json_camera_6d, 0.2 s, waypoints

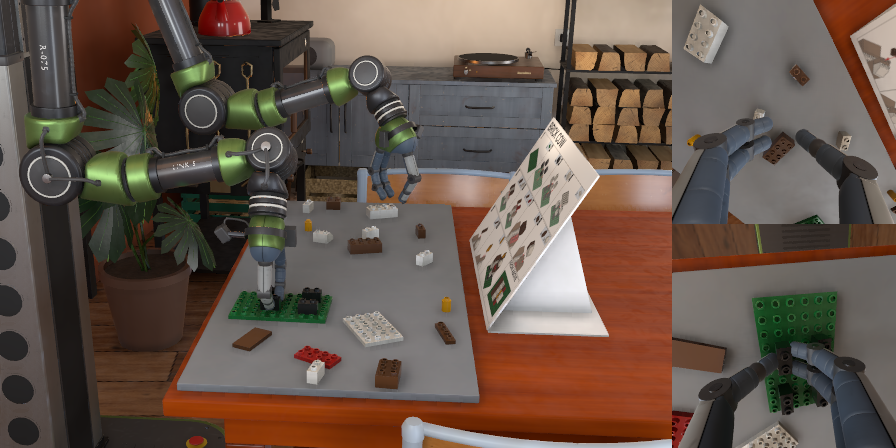R -107 120 1393, 1 88 48, 10 -47 87, 9, tips 0 -13 144, 12 13 146, -12 13 146. L 117 -62 1701, 0 94 33, 71 23 -67, 25, tips 0 21 145, 12 -21 146, -12 -21 146. Base. Camera 610, 0 -95 -33
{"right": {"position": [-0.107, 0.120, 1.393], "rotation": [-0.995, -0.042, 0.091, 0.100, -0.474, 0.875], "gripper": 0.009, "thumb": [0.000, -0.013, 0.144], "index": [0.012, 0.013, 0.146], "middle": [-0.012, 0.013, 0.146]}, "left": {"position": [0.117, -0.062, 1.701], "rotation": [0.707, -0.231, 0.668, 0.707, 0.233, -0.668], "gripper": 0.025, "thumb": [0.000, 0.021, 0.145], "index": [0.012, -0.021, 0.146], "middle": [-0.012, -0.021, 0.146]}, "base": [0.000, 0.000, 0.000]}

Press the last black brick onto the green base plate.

{"right": {"position": [-0.110, 0.135, 1.397], "rotation": [-0.995, -0.045, 0.089, 0.100, -0.491, 0.866], "gripper": 0.000, "thumb": [0.000, 0.015, 0.128], "index": [0.012, -0.010, 0.135], "middle": [-0.012, -0.011, 0.135]}, "left": {"position": [0.118, -0.061, 1.701], "rotation": [0.709, -0.228, 0.667, 0.705, 0.229, -0.671], "gripper": 0.025, "thumb": [0.000, 0.021, 0.145], "index": [0.012, -0.020, 0.146], "middle": [-0.012, -0.021, 0.146]}, "base": [0.000, 0.000, 0.000]}
